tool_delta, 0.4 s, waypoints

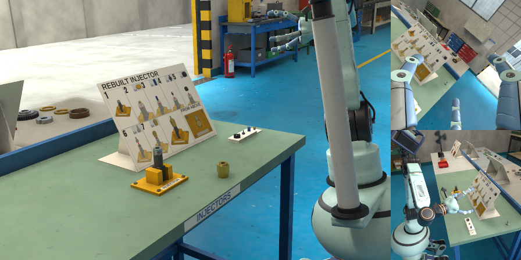R 271 166 1562, -98 10 17, 16 -11 98, 135, tips 0 -76 147, 66 38 147, -66 38 147. Base. Camera 1382, -1 31 95, 100 4 0

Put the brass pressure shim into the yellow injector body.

R444496530515469510471t500512500i485492500m515492500 B500500500
